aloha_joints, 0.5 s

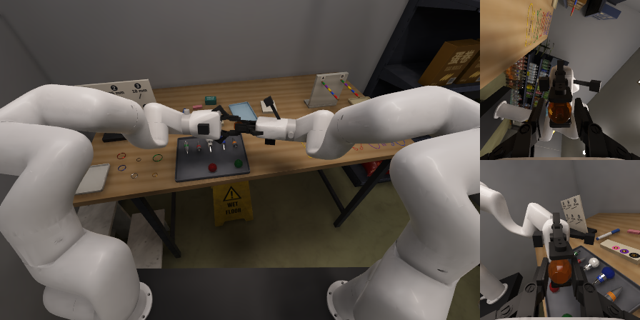R joints 44 12 -34 125 108 79 -115, 547 -15 178, 17 98 -3, 92 -17 -34, 33. L joints 12 19 -4 113 94 86 -23, 552 18 177, -4 -100 -1, 34 -3 94, 43. Camera -24 0 644, 66 0 -75, -1 -100 0
[0.208, 0.338, -0.075, 1.977, 1.644, 1.509, -0.394, 0.48, 0.764, 0.209, -0.592, 2.176, 1.878, 1.376, -2.004, 0.37]

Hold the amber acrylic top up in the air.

[0.256, 0.264, -0.106, 1.964, 1.481, 1.321, -0.315, 0.48, 0.705, 0.144, -0.645, 2.240, 1.778, 1.438, -2.359, 0.26]
